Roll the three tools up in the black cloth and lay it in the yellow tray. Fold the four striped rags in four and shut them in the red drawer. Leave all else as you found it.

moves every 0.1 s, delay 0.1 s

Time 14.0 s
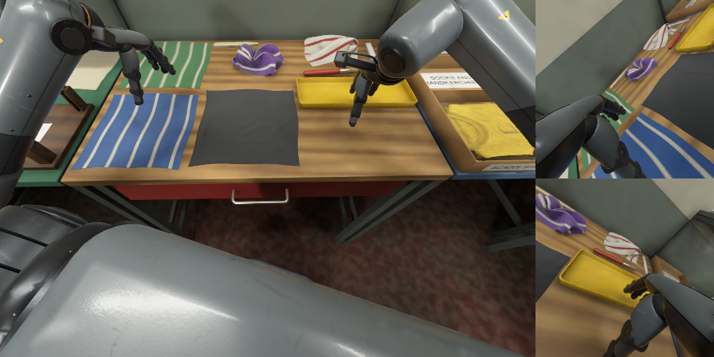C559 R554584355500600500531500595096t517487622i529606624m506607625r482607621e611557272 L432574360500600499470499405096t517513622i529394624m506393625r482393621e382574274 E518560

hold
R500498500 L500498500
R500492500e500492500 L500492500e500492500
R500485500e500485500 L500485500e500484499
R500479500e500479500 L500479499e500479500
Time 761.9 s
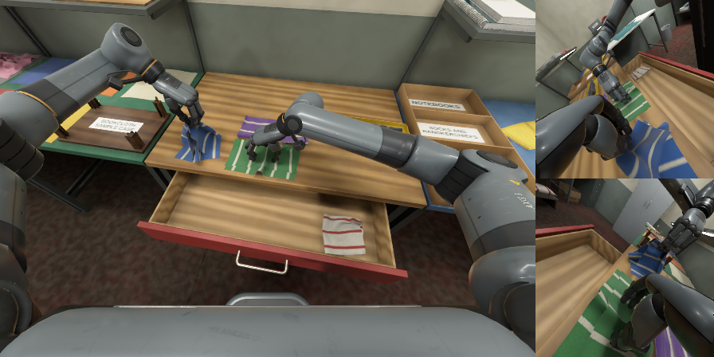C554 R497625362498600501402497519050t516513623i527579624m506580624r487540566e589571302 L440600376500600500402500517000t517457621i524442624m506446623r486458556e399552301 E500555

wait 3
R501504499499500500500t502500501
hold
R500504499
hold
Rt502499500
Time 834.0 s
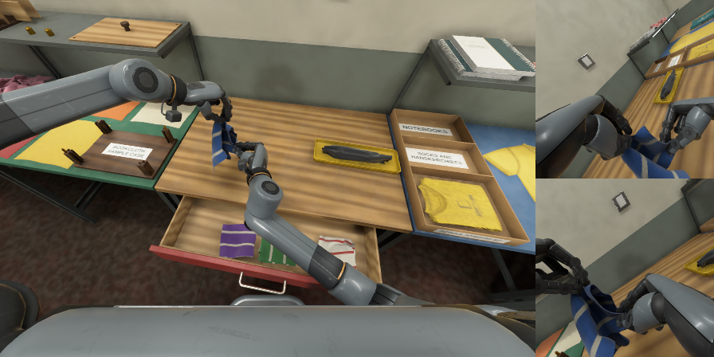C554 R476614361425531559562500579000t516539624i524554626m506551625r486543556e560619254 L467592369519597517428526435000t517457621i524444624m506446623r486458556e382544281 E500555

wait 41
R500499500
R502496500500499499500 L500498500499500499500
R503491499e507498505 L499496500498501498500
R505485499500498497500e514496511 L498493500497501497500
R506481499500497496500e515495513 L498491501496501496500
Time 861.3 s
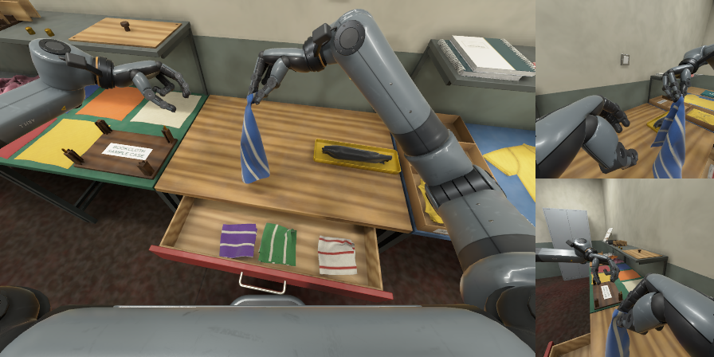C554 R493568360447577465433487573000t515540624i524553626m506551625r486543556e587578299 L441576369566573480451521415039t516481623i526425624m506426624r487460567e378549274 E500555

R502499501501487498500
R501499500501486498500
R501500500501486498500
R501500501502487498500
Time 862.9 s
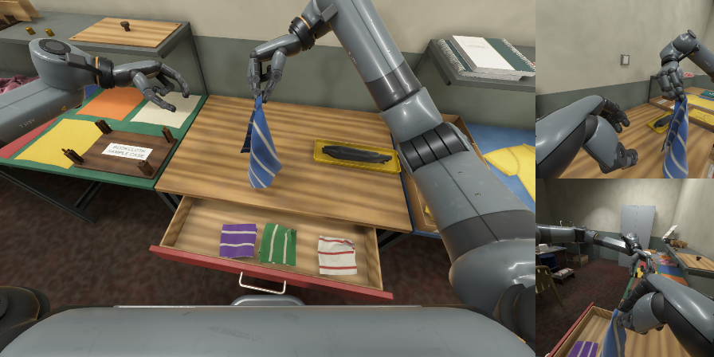C554 R496567360480583448403489520000t515540624i524553626m506551625r486543556e571565311 L441576369566573480451521415039t516481623i526425624m506426624r487460567e378549274 E500555

hold
L502499501501500499500
L505499503504501498500
L510498505507501496500
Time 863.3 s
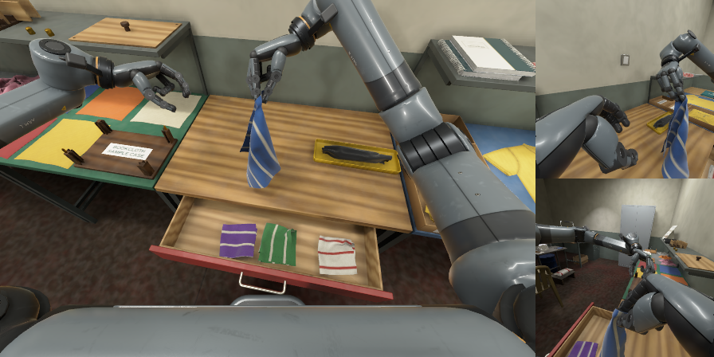C554 R496567360480583448403489520000t515540624i524553626m506551625r486543556e571565311 L441576369566572480451522415039t516481623i526425624m506426624r487460567e378550274 E500555

L514497508509501494500e503509505
L517496510511501493500e504511507
L519496512514500491500e504513506
L521497514516499490500e505518505
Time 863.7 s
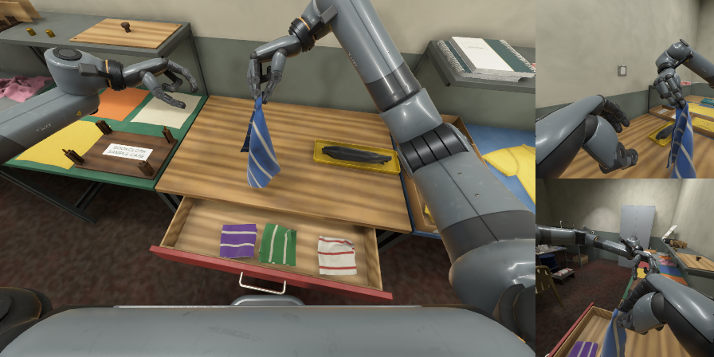C554 R496568360480583448403489520000t515540624i524553626m506551625r486543556e572565311 L447575373572569488452536420039t516481623i526425624m506426624r487460567e379554276 E500555

L521496517517496490500e507523506
L520498520517493489500e509527505
L517501521516491489500e510528504
L514505522514488491500e511529502
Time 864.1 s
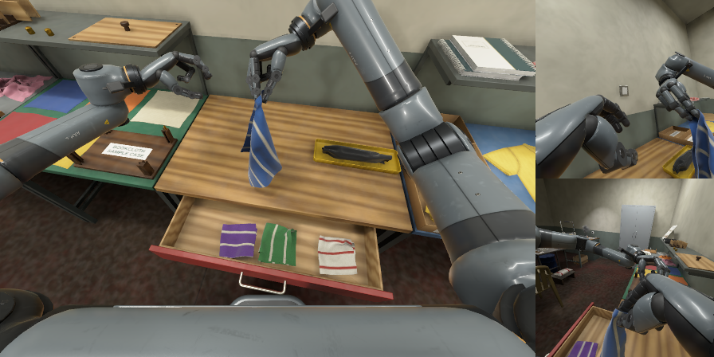C554 R496567360480583448403489520000t515540624i524553626m506551625r486543556e571565311 L456573381581557508464562430039t516481623i526425624m506426624r487460567e382563278 E500555

L510510524512484492500e513532501
L505516525508481494500e514533498
L498523525502479496500e515534496
L491530524495478498500e515533493
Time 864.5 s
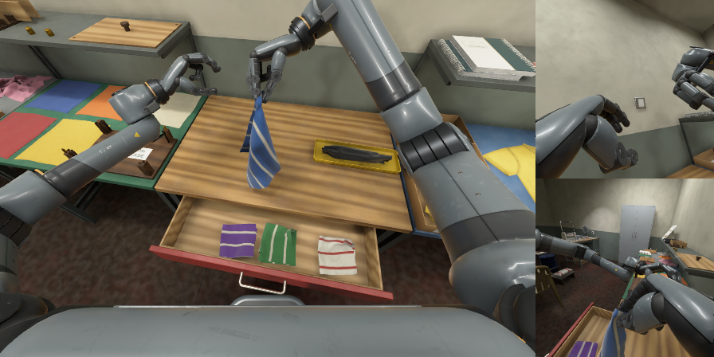C554 R496567360480583448403489520000t515540624i524553626m506551625r486543556e571565311 L461577392582544536486577437039t516481623i526425624m506426624r487460567e388576279 E500555

L483537519487479499500e513530489
L478539510480483499500e509524487
L477535499476489498500e505518486
L479529490474494497500e502513486
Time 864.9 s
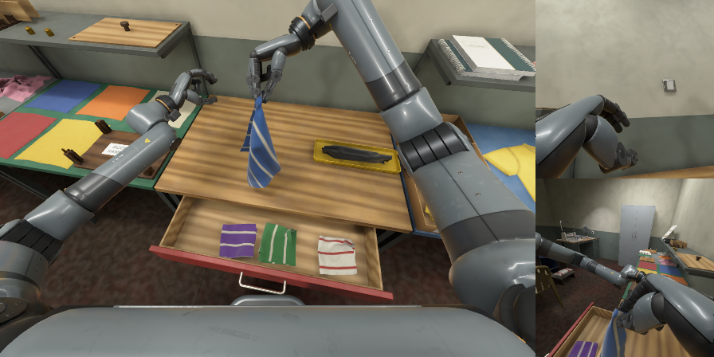C554 R496567360480583448403489520000t515540624i524553626m506551625r486543556e571565311 L452594401570552549510560421039t516481623i526425624m506426624r487460567e393589273 E500555

L485522481474500497500e500509487
L489515475476504496500e498506488
L495509470479508496500e496503488
L500504467482510496500e496501490
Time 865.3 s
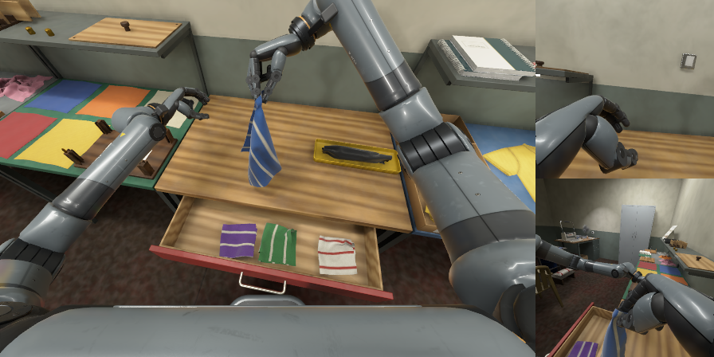C554 R496567360480583448403489520000t515540624i524553626m506551625r486543556e571565311 L447603391574562526511527404039t516481623i526425624m506426624r487460567e392592268 E500555

L502499466485512496500e496500491
L503496467488513497500e497500492
L503494470491512497500e497500494
L503494474493511498500e497500495
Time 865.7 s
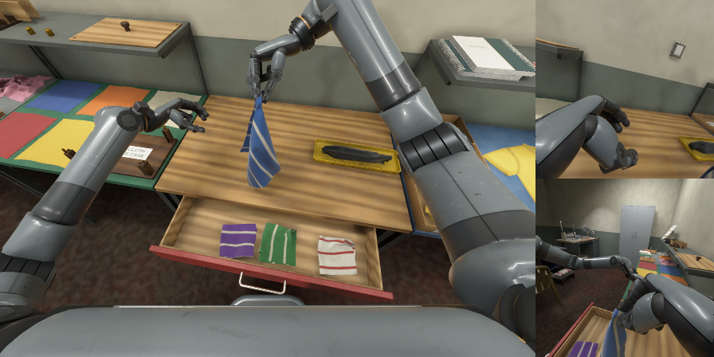C554 R496567360480583448403489520000t515540624i524553626m506551625r486543556e571565311 L448603377579561503497508400039t516481623i526425624m506426624r487460567e391593265 E500555

L502495479495509498500e498500497
L502495485497507498500e499499498
L501497492498504499500e500499500
hold
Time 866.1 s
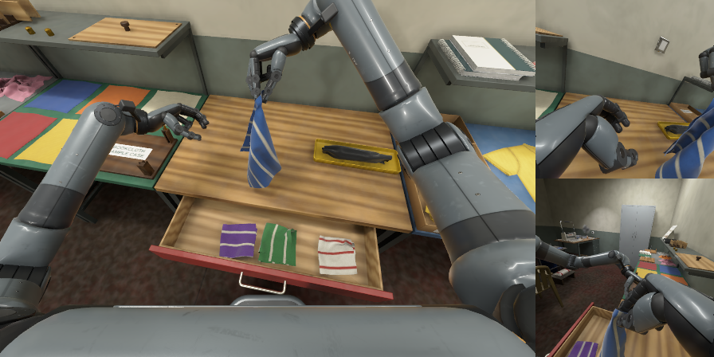C554 R496567360480583448403489520000t515540624i524553626m506551625r486543556e571565311 L449600367581557487484501401039t516481623i526425624m506426624r487460567e390593262 E500555

L500500500
hold
hold
hold
hold
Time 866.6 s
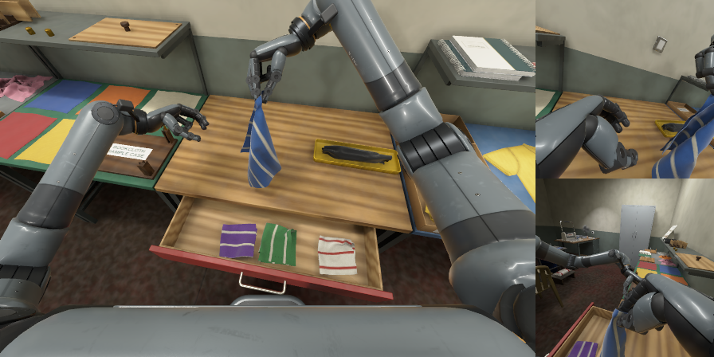C554 R496568360480583448403489520000t515540624i524553626m506551625r486543556e571565311 L449600366581557486483500402039t516481623i526425624m506426624r487460567e390593262 E500555

hold
hold
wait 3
L503501498500498499500
L507502496499496498500i500499500
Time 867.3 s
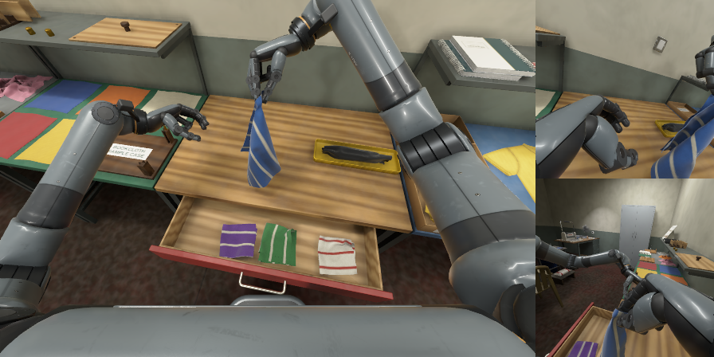C554 R496568360480583448403489520000t515540624i524553626m506551625r486543556e571565311 L449600366581557486483500401039t516481623i526425624m506426624r487460567e390593262 E500555

L512503493499494496500i500500501
L516503491500492493500t500499500i500501500m500501500
L518504489500491492500t501496500m500502500r500500499
L518505490499491493500t500499500m500501500r500501500
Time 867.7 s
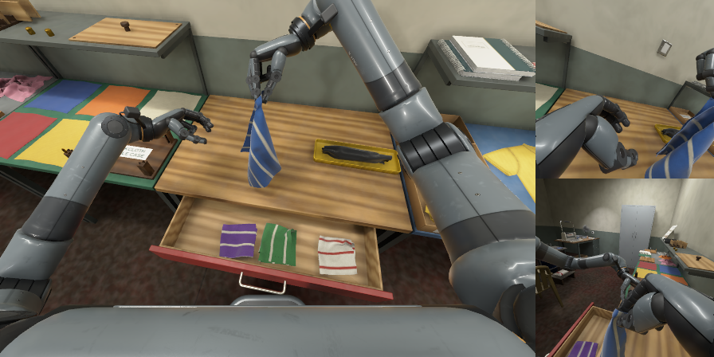C554 R496568360480583448403489520000t515540624i524553626m506551625r486543556e571565311 L454601364585552493492500400039t516481623i526425625m506426624r487460567e391597257 E500555

L518505491500492493500t500497500i500502500m500501500r500500499
L518505492500493494500t500501500i500501500r500500501
L517505494500495496500t500498500m500502500r500499500
L517505495500497498500t500501500m500500501
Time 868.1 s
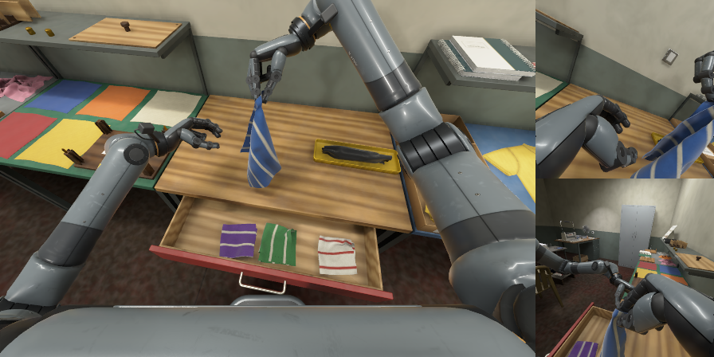C554 R496568360480583448403489520000t515540624i524553626m506551625r486543556e571565311 L462603360590543504504500400035t517478623i526427624m506427624r487460566e395602249 E500555

L515505497
L514505498m500499500
L513504499r500501500
L511504500i500499500m500501499
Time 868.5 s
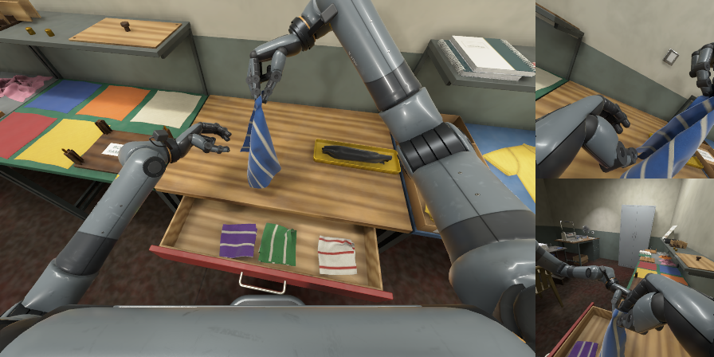C554 R496568360480583448403489520000t515540624i524553626m506551625r486543556e571565311 L469605359591541506507500400035t517479623i526427624m506427625r487459566e399605247 E500555

L510505501t501496500i500501500m500503499
L509505502t500499500m500501500
L507504502t500497500m500501500
L504503502t500501500m500499500
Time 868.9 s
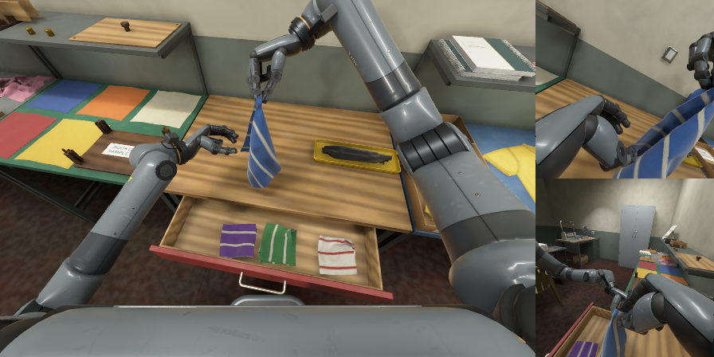C554 R496568360480583448403489520000t515540624i524553626m506551625r486543556e571565311 L473607359591541506507500400032t517477623i526428624m506429624r487460566e401607249 E500555

L502502501m500499500
hold
hold
hold
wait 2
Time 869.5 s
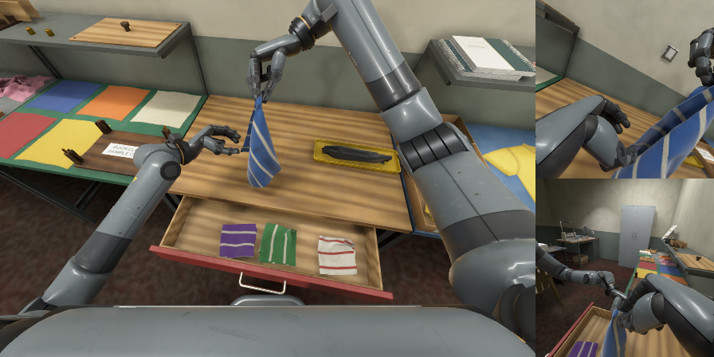C554 R496568360480583448403489520000t515540624i524553626m506551625r486543556e571565311 L475608360591541506507500400034t517478623i526428624m506428624r487460566e402608249 E500555

hold
L502500500t500498500m500501500
L504501500500501500500t500494500i500502500m500502500r500499498
L506502500500502500500t500499500i500500501m500501500r500499500
L508503499500503500500t500494499i500503499m500503499r500500499
L510503499500503500500t500502500i500501500m500500501r500500501
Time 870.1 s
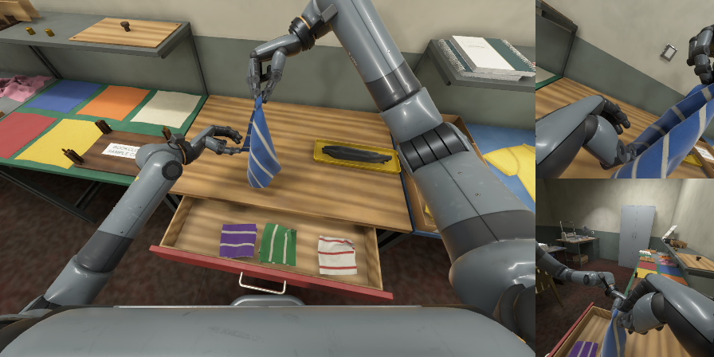C554 R496568360480583448403489520000t515540624i524553626m506551625r486543556e571565311 L476609360591541505505500400029t517475623i526429625m506429624r487459565e403608250 E500555

L511503499500503500500t500502501i500501500m500501501
L511503499500503500500t500499500i500501500m500501500
L509504499500503500500t500501500i500501500m500501500
L507503500
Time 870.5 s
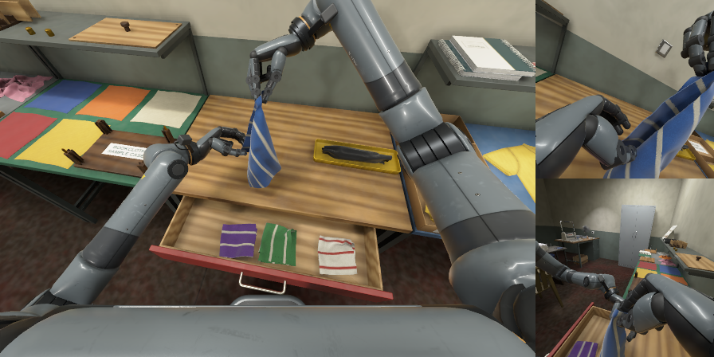C554 R496568360480583448403489520000t515540624i524553626m506551625r486543556e571565311 L481610359591541500501500400028t517475623i526430624m506431625r487459566e403608252 E500555

R500500500 L505501500500501500500
hold
hold
hold
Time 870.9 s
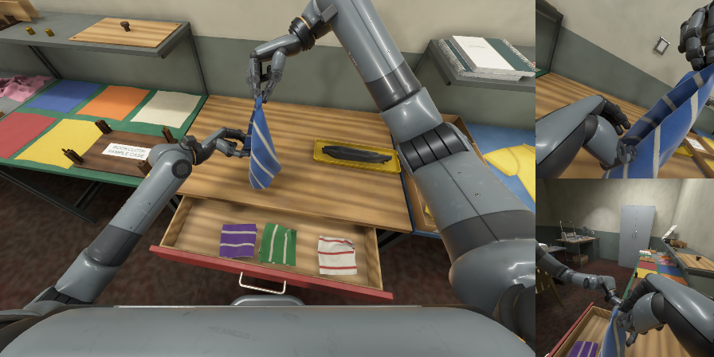C554 R496568360480583448403489520000t515540624i524553626m506551625r486543556e571565311 L483611359591541499499500400028t517476623i526431624m506431625r487459566e404608253 E500555

Lm500502500
Lt500499500m500501499
Lt501494499i500503500m500503499r500500499
Lt500498500i500502500m500501500r500500501
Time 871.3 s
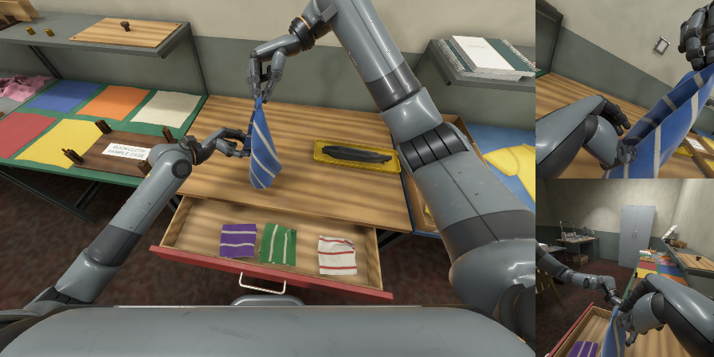C554 R496568360480583448403489520000t515540624i524553626m506551625r486543556e571565311 L483611359591541499499500400028t517476623i526431624m506432625r487459566e404608253 E500555

Lt500496500i500502500m500502500r500501500
Lt500503501i500500501m500500501r500500501
Lt500499500i500501500m500501500
Lt500501500
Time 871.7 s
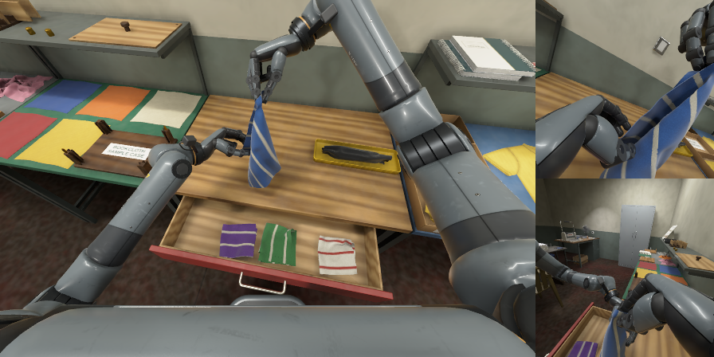C554 R496568360480583448403489520000t515540624i524553626m506551625r486543556e571565311 L483611359591541499499500400022t517472623i525433625m506434624r487460566e404608253 E500555

Lt500498500i500503500
Lt500491498i500505499m500504499r500500498
Lt501484496i499509498m500508498r500500497
Lt500502500i500501500m500499500r500501500
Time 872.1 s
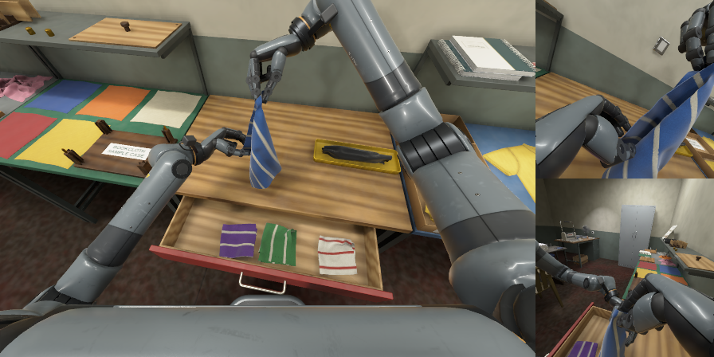C554 R496568360480583448403489520000t515540624i524553626m506551625r486543556e571565311 L483611359591541499499500400018t517470623i525436625m506435624r487459566e404608253 E500555

Lt499506502m500499501r500500502
Lt499507502i500497501r500500502
Lt500495499i500502499m500504499r500500499
Lt500499500i500501500m500501500r500501500
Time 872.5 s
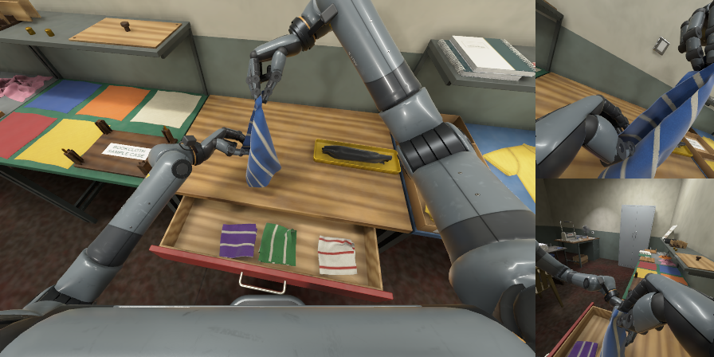C554 R496568360480583448403489520000t515540624i524553626m506551625r486543556e571565311 L483611359591541499499500400016t517469623i525438624m506437624r487460567e404608253 E500555

Lt501495499i500502499m500502499r500500499
Lt500503501i500498501m500499501
Lt500502501i500499501r500499500
Lt500495499i500502500m500503500r500500499
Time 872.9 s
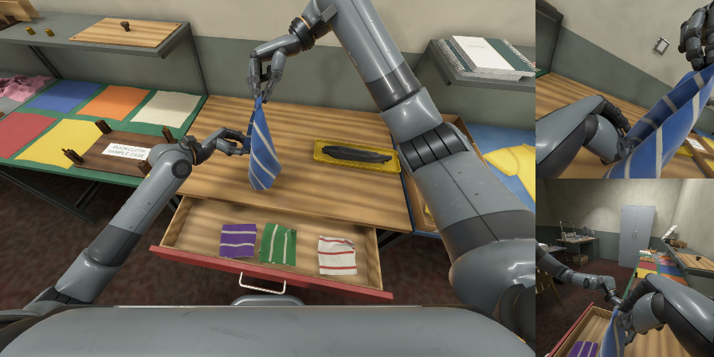C554 R496568360480583448403489520000t515540624i524553626m506551625r486543556e571565311 L483611359591541499499500400010t517466623i525439624m506439624r487460566e404608253 E500555

Lt500499500i500502500m500502500r500500501
Lt500495499i500503499m500503499r500500501
Lt500503501i500499500m500500501
Lt500502501i500499500
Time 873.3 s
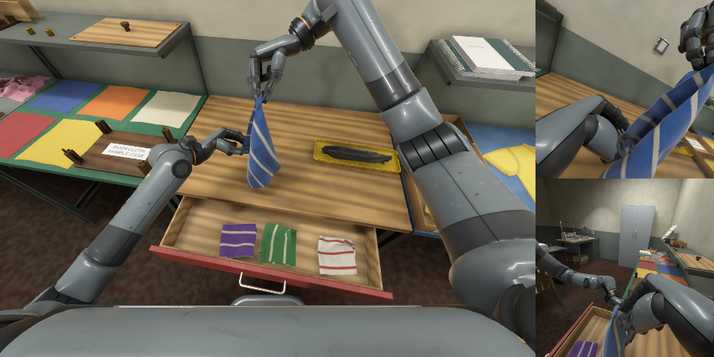C554 R496568360480583448403489520000t515540624i524553626m506551625r486543556e571565311 L483611359591541499499500400007t517464623i525440624m506441624r487460566e404608253 E500555

Lt501495499i500503500m500503499r500500499
Lt500498500i500502500m500502499r500501500
Lt500496499m500503499r500500499
Lt499503501m500499501r500500501
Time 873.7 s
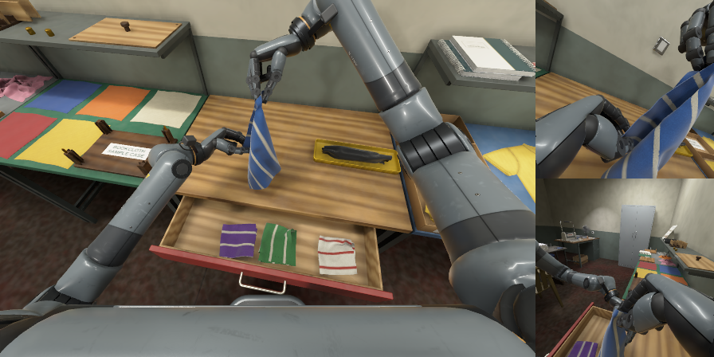C554 R496568360480583448403489520000t515540624i524553626m506551625r486543556e571565311 L483611359591541499499500400004t517462623i524442624m506443624r487460566e404608253 E500555

Lt500499500i500501500m500501500
Lt501492497i500505498m500504498r500500498
Lt502483494i499508497m500508496r500500497
Lt499501501i500501501m500501501r500500501
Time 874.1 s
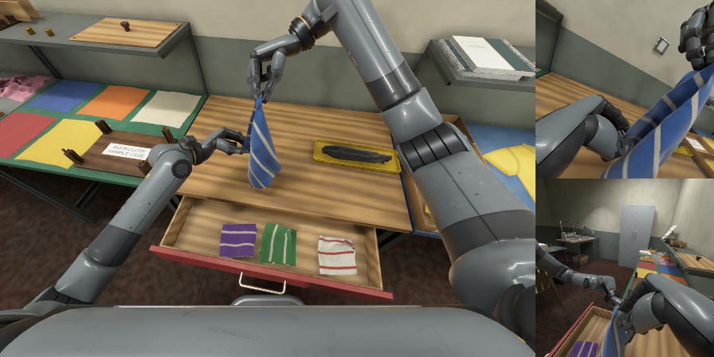C554 R496568360480583448403489520000t515540624i524553626m506551625r486543556e571565311 L483611359591541499499500400000t517461622i524444624m506445624r487460566e404608253 E500555

Lt499506502i500496501m500501502r500500502
Lt501500500i500501500m500500501
Lt501490497i500505498m500504498r500500498
Lt502482494i499509497m500507496r500500497
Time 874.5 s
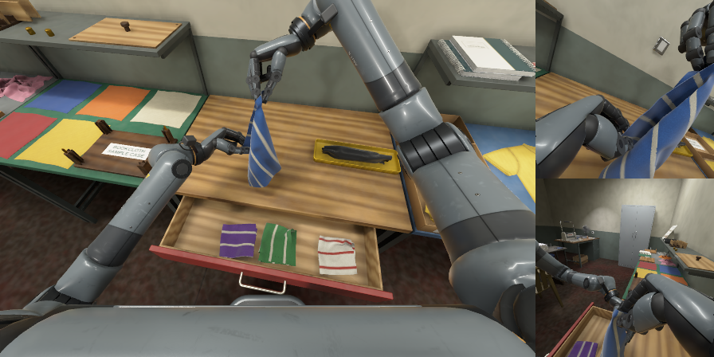C554 R496568360480583448403489520000t515540624i524553626m506551625r486543556e571565311 L483611359591541499499500400000t517461623i524444624m506447624r487460566e404608253 E500555

Lt502483494i499508497m500507496r500500497
Lr500500497
Li499509497r500500497
Lm500507496r500500497
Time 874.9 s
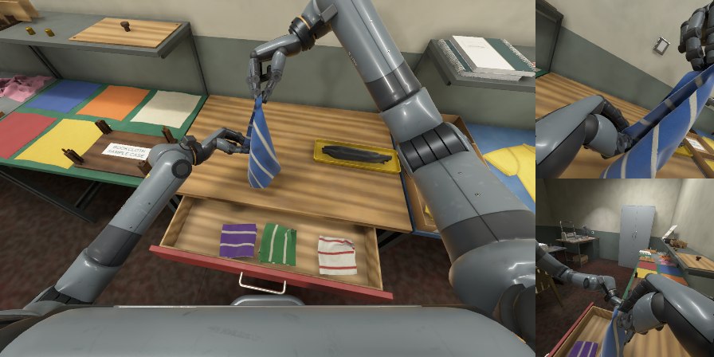C554 R496568360480583448403489520000t515540624i524553626m506551625r486543556e571565311 L483611359591541499499500400000t517458622i524444624m506447624r487460563e404608253 E500555

Lr500500497
hold
Lr500499498
Lr500499498
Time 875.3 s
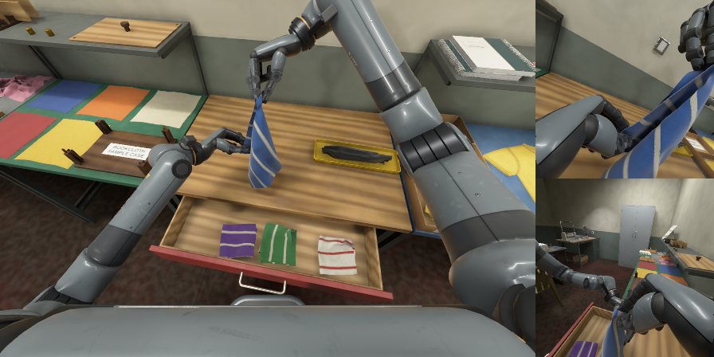C554 R496568360480583448403489520000t515540624i524553626m506551625r486543556e571565311 L483611359591541499499500400000t517458622i524445624m506447623r487460559e404608253 E500555

hold
Lr500499499
hold
Lr500499499
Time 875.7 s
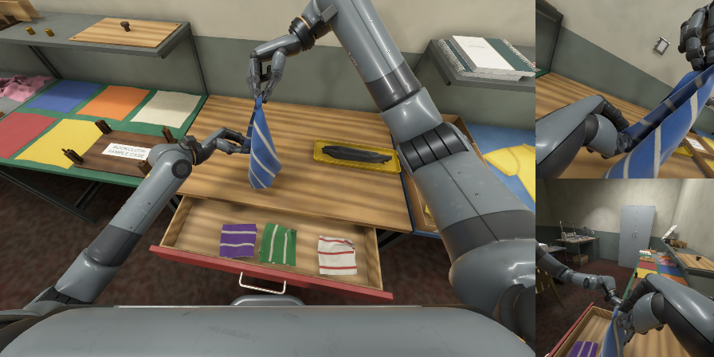C554 R496568360480583448403489520000t515540624i524553626m506551625r486543556e571565311 L483611359591541499499500400000t517458622i524445624m506447623r487458557e404608253 E500555

hold
hold
hold
hold
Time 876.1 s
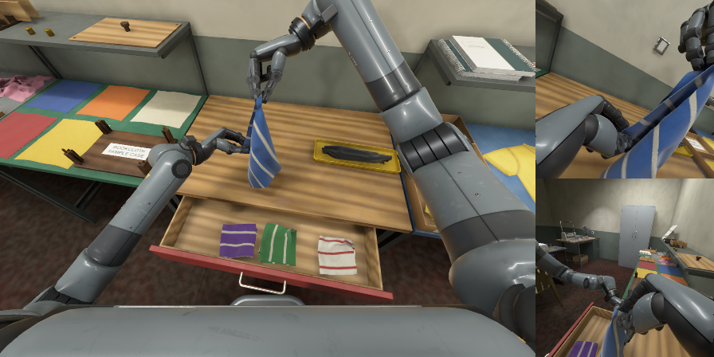C554 R496568360480583448403489520000t515540624i524553626m506551625r486543556e571565311 L483611359591541499499500400000t517458622i524445624m506447623r486458556e404608253 E500555

hold
hold
hold
R501500499500502500500 L499499500
R502501499500505500500 L497499500500501501500
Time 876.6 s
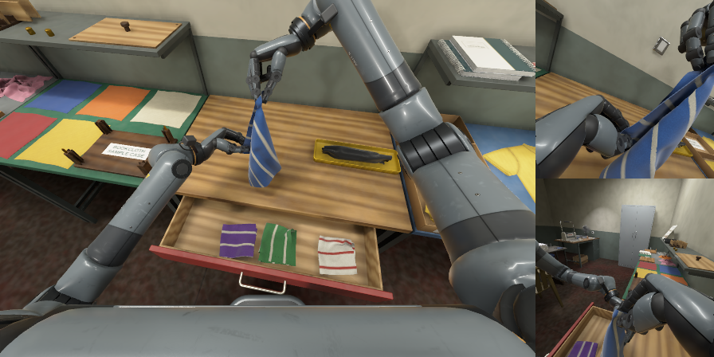C554 R496568360480583448403489520000t515540624i524553626m506551625r486543556e571565311 L483611359591541499499500400000t517458622i524445624m506447623r486458556e404608253 E500555

R504502498500508500500 L495497501501501502500
R505502498501510500500 L493496501501500503500
R505503497501512500500 L493496501500500503500
R505503497500513500500 L492495501500501503500
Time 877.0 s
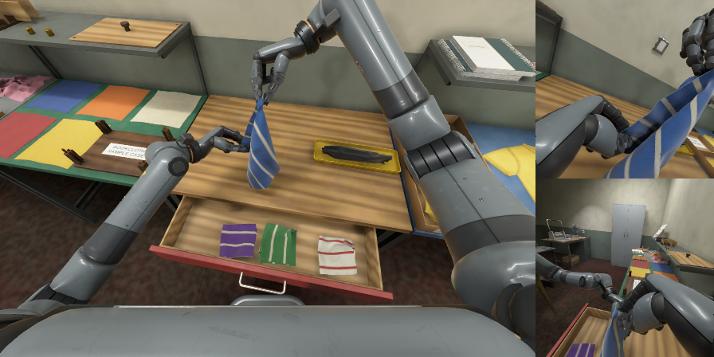C554 R497568359475584451406489531000t515540624i524553626m506551625r486543556e576568309 L481610359590544498498500400000t517458622i524445624m506447623r486458556e402607254 E500555

R504503497500513500500 L492495501500501504500
R504504497500513500500 L492495501500501504500
R504505497500513500500e519506488 L492494501500501504500
R504504497501513500500e518506488 L492494500500501504500
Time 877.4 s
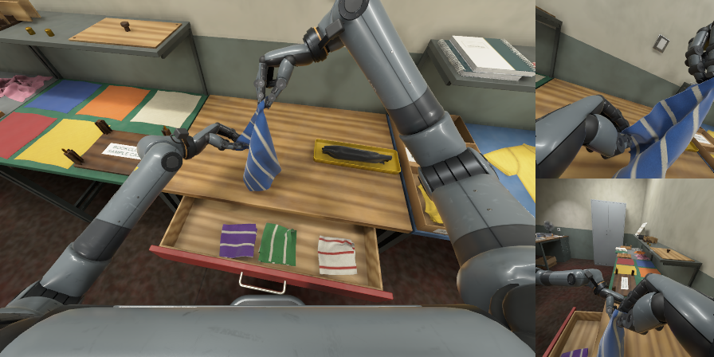C554 R498570358466584458414489549000t515540624i524553626m506551625r486543556e584573303 L477608360587548497497500400000t517458622i524445624m506447623r486458556e400605255 E500555

R505504496501512500500 L493494500500501505500
R504505496500512500500 L493494501500501505500
R504505497500513499500 L493494501500501505500
R504505497500513499500 L493494501500501505500
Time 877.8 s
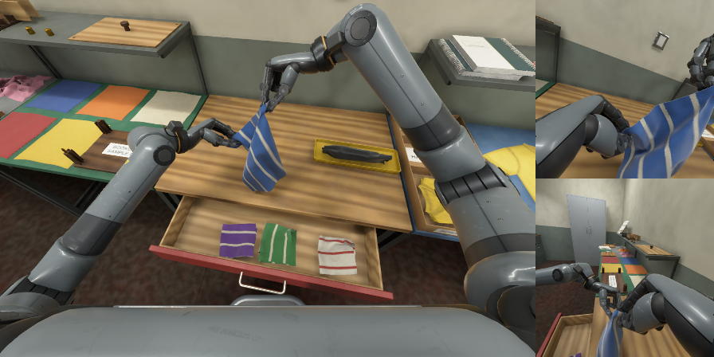C554 R500572357459584466425489565000t515540624i524553626m506551625r486543556e591576298 L474606360584554496495500400000t517458622i524445624m506447623r486458556e397602257 E500555

R503505497501513500500 L493493501501501505500
R503505496501513500500 L493493500501501505500m500508497
R503506496500513499500 L493493500500501505500
R503506496500512499500 L493493500500501505500t502484494
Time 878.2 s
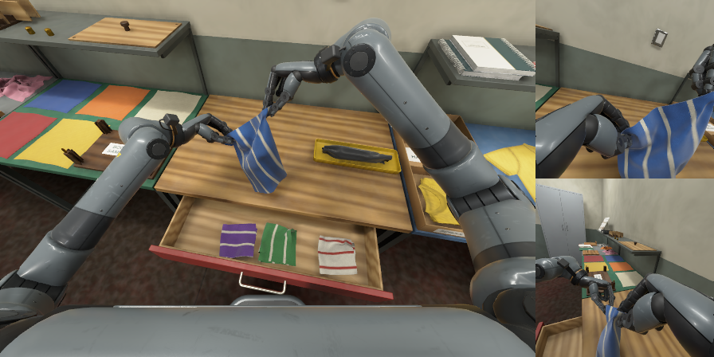C554 R502574356453585476439489579000t515540624i524553626m506551625r486543556e596578293 L470603360579561495494500400000t517458622i524445624m506448624r486458556e394599259 E500555

R503506497500512500500 L494494500501502505500m500507496
R503506497500513500500 L494493500501502505500i499509497
R503507496500513499500 L494492500501501506500m500508496
R503507496500513499500 L494492500502501506500i499510496
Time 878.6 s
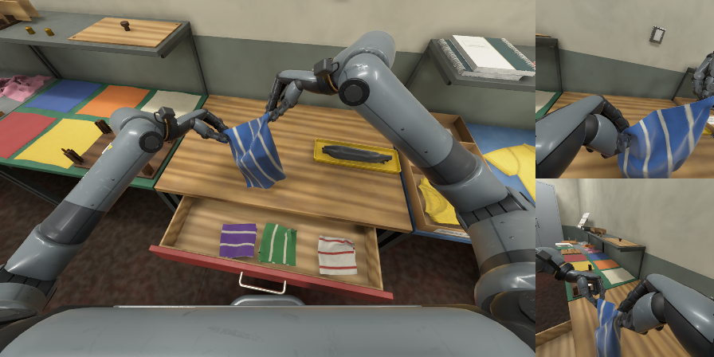C554 R503577355450585485455490589000t515540624i524553626m506551625r486543556e599581288 L467600360574567494491500400000t517458623i524445624m506448624r486458556e392595261 E500555

R503507496500513499500 L494492499502502506500
R502507497500513499500 L494491499502502507500t502483493
R502507497500513499500 L494491499502501507500
R502508496500513499500 L494491500502501506500
